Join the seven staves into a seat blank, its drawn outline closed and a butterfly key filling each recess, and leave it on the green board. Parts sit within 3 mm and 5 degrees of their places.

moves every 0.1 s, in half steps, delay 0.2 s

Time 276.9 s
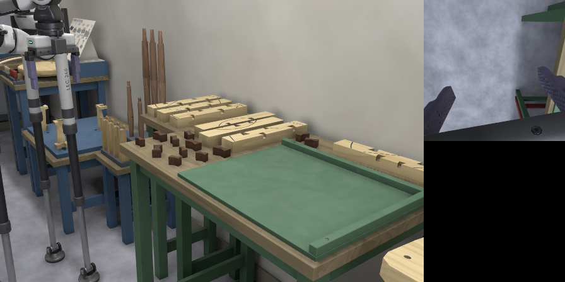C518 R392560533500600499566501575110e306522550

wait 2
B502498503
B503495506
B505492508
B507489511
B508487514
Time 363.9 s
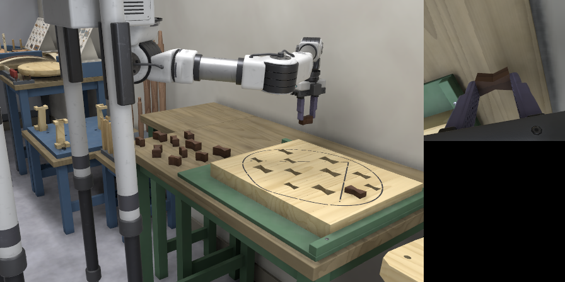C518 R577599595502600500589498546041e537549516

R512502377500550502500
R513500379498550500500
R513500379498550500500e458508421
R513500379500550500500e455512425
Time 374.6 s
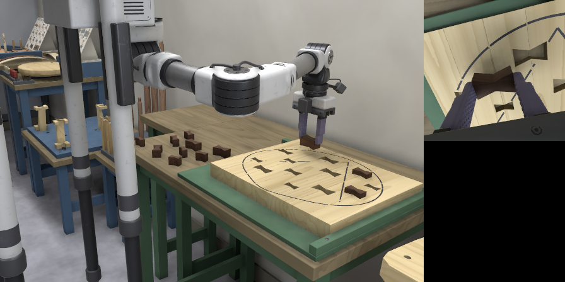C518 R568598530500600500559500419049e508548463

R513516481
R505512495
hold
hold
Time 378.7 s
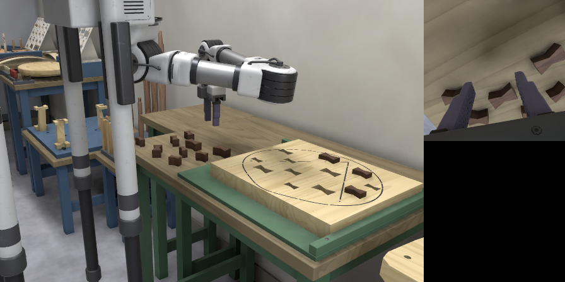C518 R495602591501600500540500409054e535553507

R441530551500504500500e502518591
R463538530
R484532513502502502500
R497522505
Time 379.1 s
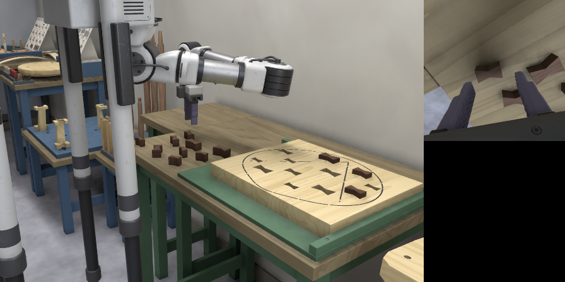C518 R479606604501600499537499407054e538555535

hold
hold
hold
R500516500
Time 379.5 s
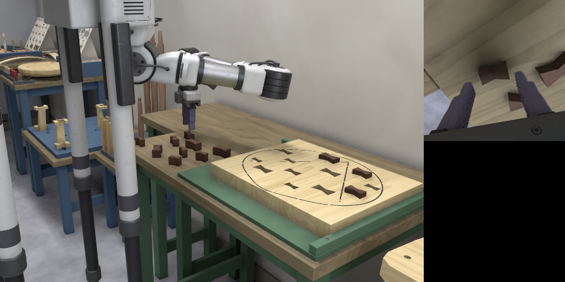C518 R478610605500600500536500407054e537558537

R500532500500498498500
R500534500
R500528500500498500460
R500516500500500500460
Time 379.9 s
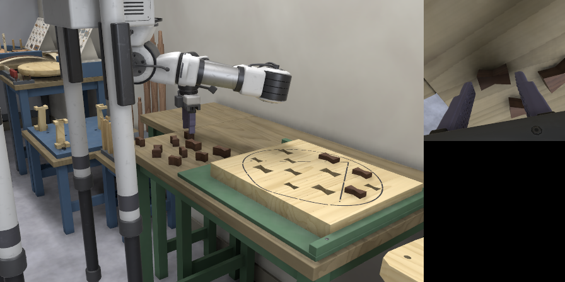C518 R478615605501600500537500407054e537560537

R500504500500500500460
hold
R500500500500500500460
R500500500500500500490
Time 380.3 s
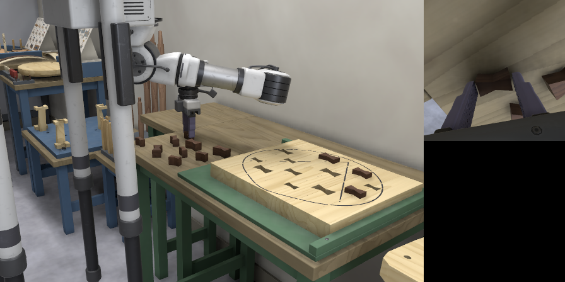C518 R478617605501600500537500407042e537561537

R500494500500500500490
R500468500500500500490
R504436497
R521416484500498500500
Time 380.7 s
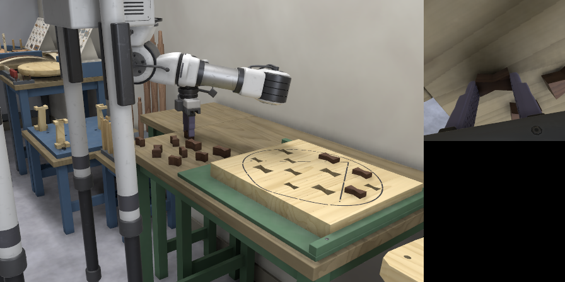C518 R478616605501600500537500407041e537561537

R542416465500496500500
R569448446498492500500e502448398
R588482429498490500500e489458363
R595498422500492502500
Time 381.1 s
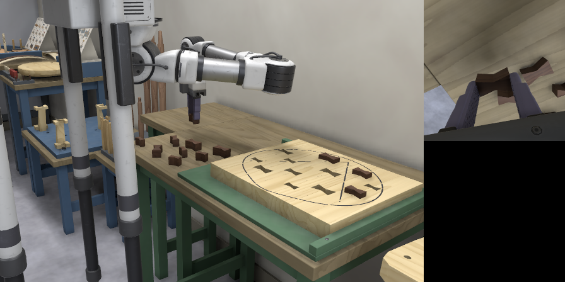C518 R484599600501600501539500408041e538552531

R596500418500492500500
R593500416498490498500
R591500417498490498500
R589500413500492500500
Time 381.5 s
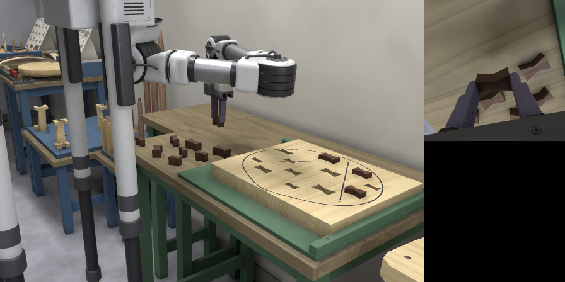C518 R505598583500600500546500411041e533547500

R586500411500492500500
R584500410500490498500
R584500410500490498500e438506433
R580500411500492498500
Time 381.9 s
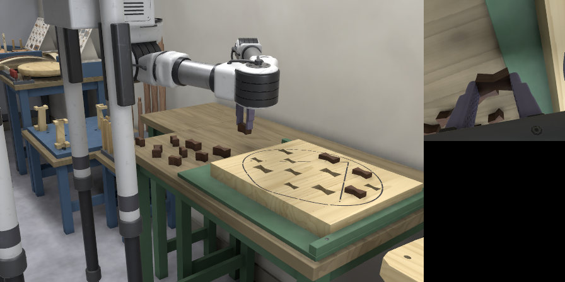C518 R525598563500600500552500414041e520547476

R573500414500494500500
R563500426500494500500
R550502443500494498500
R530510466
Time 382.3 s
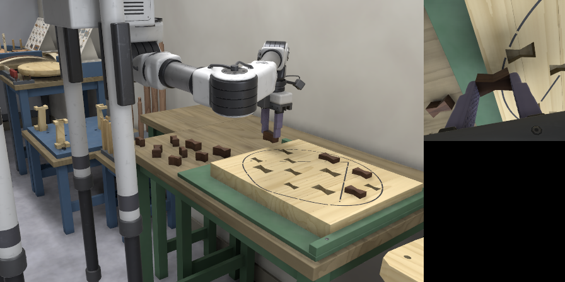C518 R542599544500600500557500418041e507548462

R513516483
R505512495
hold
hold
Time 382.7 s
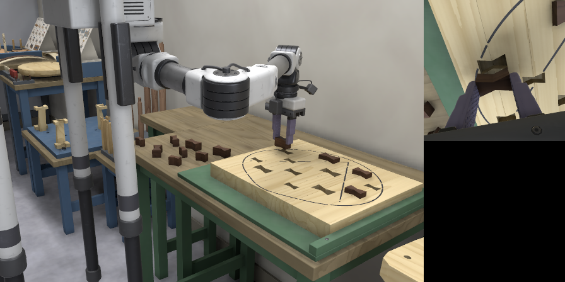C518 R548601537501600499558499419041e503548459

R507506507
R515512511
R512514510
R507514505
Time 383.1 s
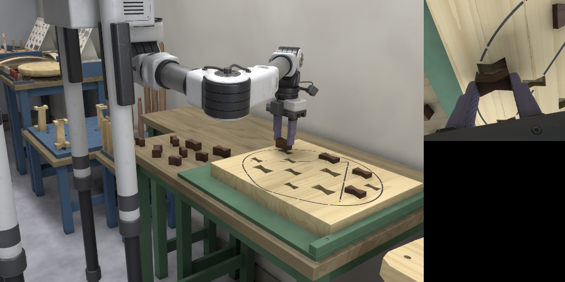C518 R549602538501600499558499419041e503549459

R504514501
R500514500
R500518500
R500520500
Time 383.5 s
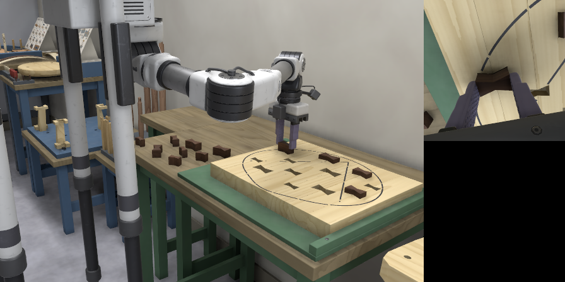C518 R550605539501600499558499419041e505550461

R500514500
hold
hold
R500502500500500500510
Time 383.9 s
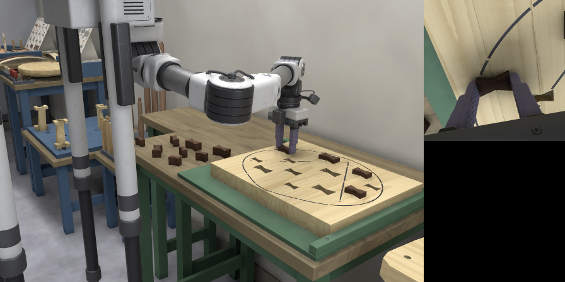C518 R550608539501600499558499419041e505552461

R500502500500500500508
hold
hold
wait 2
R500492500
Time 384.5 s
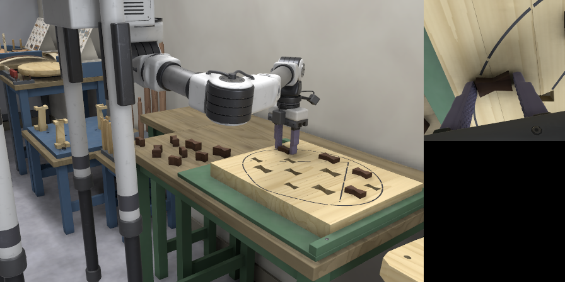C518 R550608539501600499558499419049e505552461

R500480500
R500464500
R500452500500500502500
R498458500
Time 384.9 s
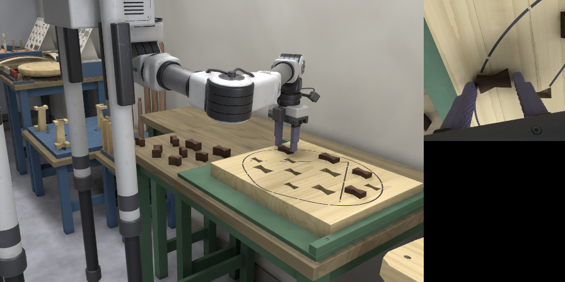C518 R550605539501600499558499419049e505551461

R498480502
hold
hold
hold
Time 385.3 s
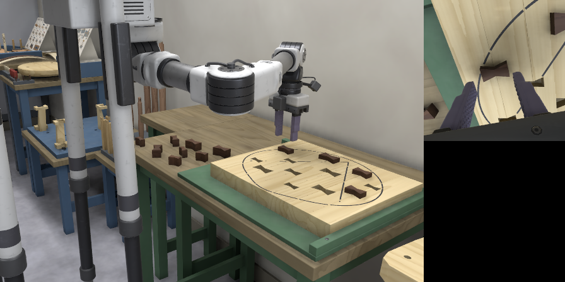C518 R550598539500600500558499419049e506547461

B497499500
B488494500
R500500498 B476488500
B464481500
B455477500
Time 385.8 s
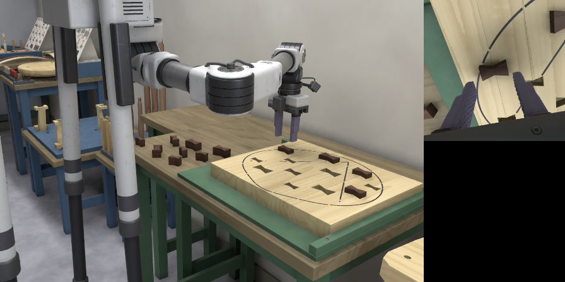C518 R549599538500600499558499419049e505547459

B449474500
B447472499
B448473499
B452475500
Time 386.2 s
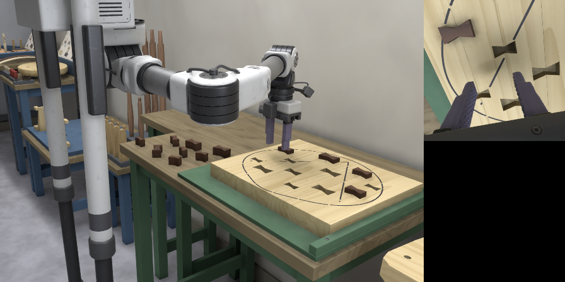C518 R540599519500600499558499419049e495547441

B459479500
B468484500
B480490500
B492496500
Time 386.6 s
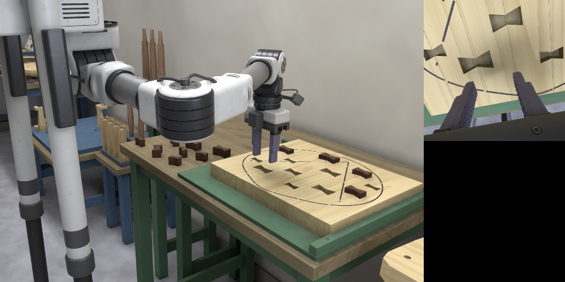C518 R529598497501600500558500419049e484547419

hold
hold
hold
hold
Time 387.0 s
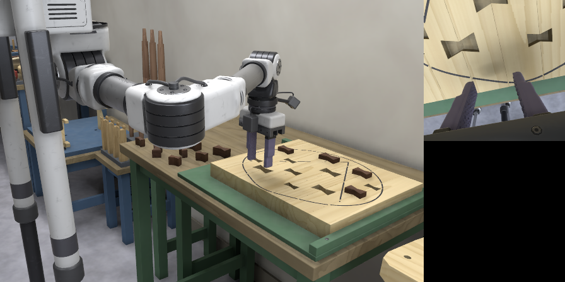C518 R526599492500600500558499419049e481547414

hold
hold
R482502530500494500500
R464504564500488500500
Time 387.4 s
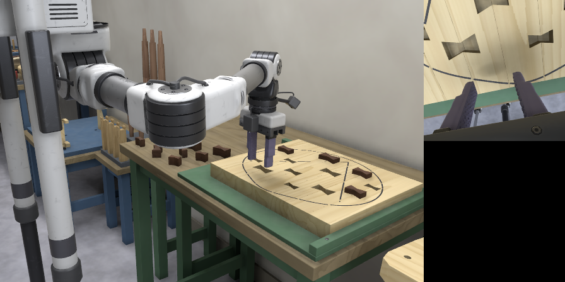C518 R526599492500600500558499419049e482547414

R449506590500484500500
R440506606500482500500
R436506611500482500500e568506576
R437506613500480500497e568510586
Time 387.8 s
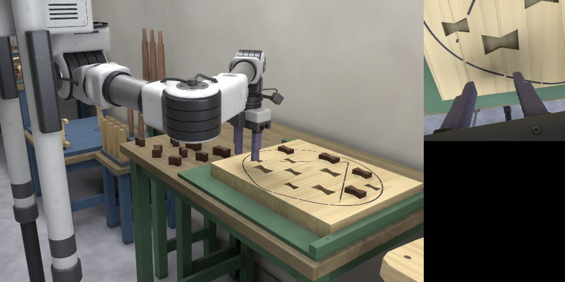C518 R517600507501600500566499425049e488547420

R435506613500480500500
R435506613500480500500
R438508610500480500500
R441510603502482500500
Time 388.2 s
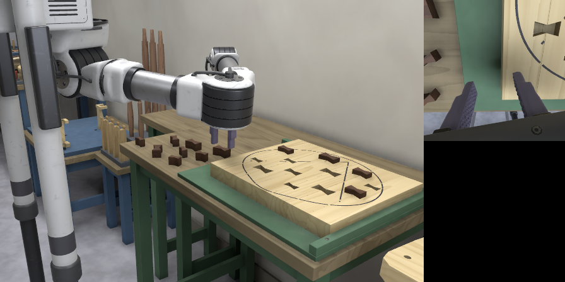C518 R503601532501600499576499435047e503547439

R453524581502486502500
R468538555500490502500
R484538530
R494530511502498500500e500522512
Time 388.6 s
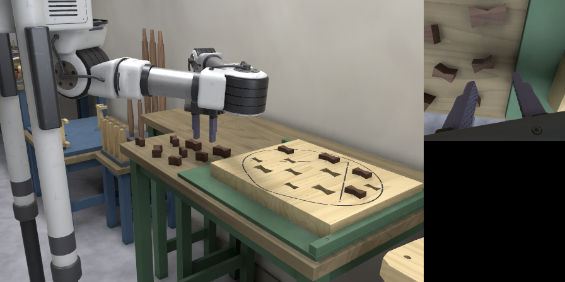C518 R491605552501600499584499445046e512548463

hold
R502504500
hold
hold
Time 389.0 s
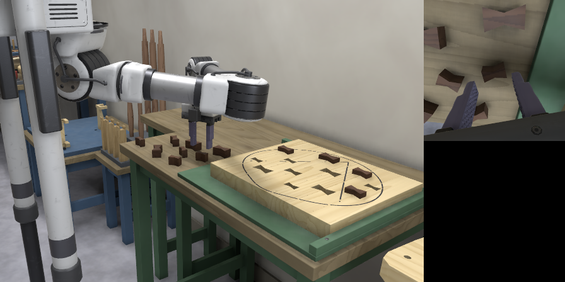C518 R490610555501600500585499447046e513552468

hold
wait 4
R500516502
R500532502
R500536502
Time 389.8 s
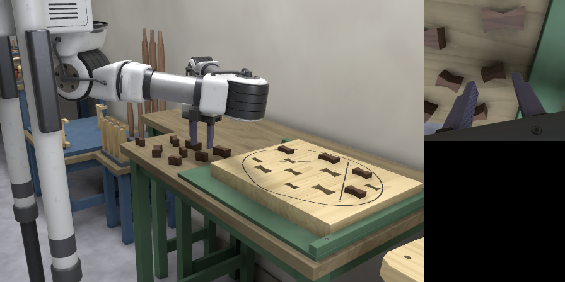C518 R490611555501600500584499446046e513552467

R500528500500500500460
R500516500500500500460
R500504500500500498460
R500500500
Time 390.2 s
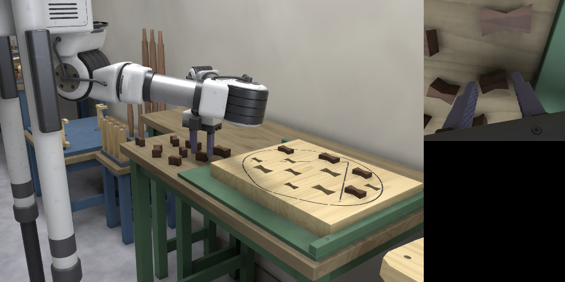C518 R490618555501600500584499447046e513555468

R500500500500500500466
hold
R500494500
R500466500
R504436497
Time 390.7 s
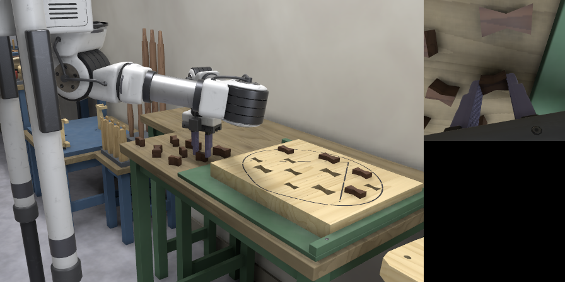C518 R490618555501600500585499447033e513555468

R517416484500502500500
R535414471500504500500e495464462
R563446449500506500500
R588484431498510500500
